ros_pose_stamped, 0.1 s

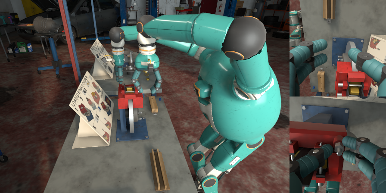R 578 -86 292, 0 1 -100, 13 -99 -1, 13, tips 0 -15 145, 12 15 146, -12 15 146. L 460 169 363, 1 0 -100, 100 1 1, 30, tips 0 24 145, 12 -23 147, -12 -23 147. Base. Camera 525 795 686, -8 -87 -49, -100 9 -1
right_pose: {position: {x: 0.5780, y: -0.0862, z: 0.2923}, orientation: {x: -0.998, y: -0.067, z: -0.002, w: 0.003}}
right_gripper: {position: 0.0130}
right_thumb: {thumb_x: 0.0000, thumb_y: -0.0155, thumb_z: 0.1449}
right_index: {index_x: 0.0115, index_y: 0.0147, index_z: 0.1464}
right_middle: {middle_x: -0.0115, middle_y: 0.0147, middle_z: 0.1462}
left_pose: {position: {x: 0.4603, y: 0.1691, z: 0.3628}, orientation: {x: 0.705, y: 0.709, z: 0.001, w: 0.003}}
left_gripper: {position: 0.0297}
left_thumb: {thumb_x: 0.0000, thumb_y: 0.0239, thumb_z: 0.1452}
left_index: {index_x: 0.0115, index_y: -0.0228, index_z: 0.1467}
left_middle: {middle_x: -0.0115, middle_y: -0.0229, middle_z: 0.1467}
base: {forward: 0.0000, left: 0.0000, turn_left: 0.000}

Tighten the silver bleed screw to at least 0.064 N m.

right_pose: {position: {x: 0.5770, y: -0.0872, z: 0.2923}, orientation: {x: -0.951, y: -0.311, z: -0.001, w: 0.003}}
right_gripper: {position: 0.0145}
right_thumb: {thumb_x: 0.0000, thumb_y: -0.0158, thumb_z: 0.1451}
right_index: {index_x: 0.0115, index_y: 0.0149, index_z: 0.1463}
right_middle: {middle_x: -0.0115, middle_y: 0.0154, middle_z: 0.1462}
left_pose: {position: {x: 0.4602, y: 0.1691, z: 0.3629}, orientation: {x: 0.705, y: 0.709, z: 0.001, w: 0.003}}
left_gripper: {position: 0.0299}
left_thumb: {thumb_x: 0.0000, thumb_y: 0.0240, thumb_z: 0.1451}
left_index: {index_x: 0.0115, index_y: -0.0233, index_z: 0.1466}
left_middle: {middle_x: -0.0115, middle_y: -0.0234, middle_z: 0.1467}
